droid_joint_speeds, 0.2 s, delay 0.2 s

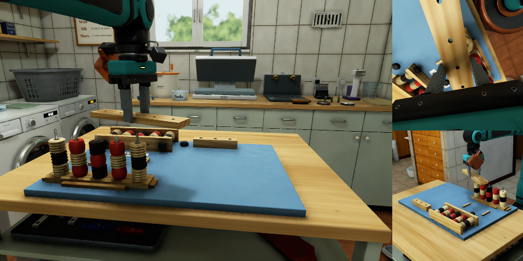R joints 6 -13 101 0 91 -72, 521 -47 1063, 0 0 -100, -92 40 0, 48. Camera -37 -218 1180, 96 6 -26, 6 -100 0

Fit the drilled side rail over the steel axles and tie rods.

[-0.37, -0.06, 0.11, -0.02, -0.06, -0.18, 0.66]
